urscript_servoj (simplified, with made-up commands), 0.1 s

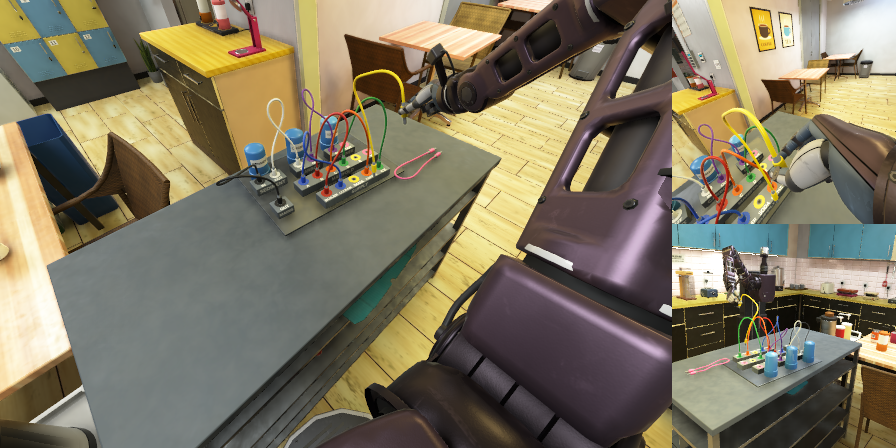R joints -15 140 -36 102 130 14 78, 491 -498 312, 68 31 -67, 42 -91 0, 3, tips 12 29 104, 13 50 105, 6 38 52, -8 36 47, -18 35 43. Torso joints 724. Base. Head -36 49. Camera 113 -43 583, 54 -38 -75, -58 -81 0
servoj([-0.2542, 2.4515, -0.6276, 1.7882, 2.2760, 0.2458, 1.3546])
rq_move(246)
set_thumb([0.012, 0.029, 0.104])
set_index([0.013, 0.050, 0.105])
set_middle([0.006, 0.038, 0.052])
set_ring([-0.008, 0.036, 0.047])
set_little([-0.018, 0.035, 0.043])
set_torso([0.724])
set_base([0.000, 0.000, 0.0000])
set_head([-0.6209, 0.8515])

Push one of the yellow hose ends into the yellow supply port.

servoj([-0.2542, 2.4532, -0.6281, 1.7899, 2.2768, 0.2476, 1.3544])
rq_move(255)
set_thumb([0.013, 0.041, 0.100])
set_index([0.015, 0.037, 0.100])
set_base([0.000, -0.002, 0.0000])
set_head([-0.6221, 0.8510])
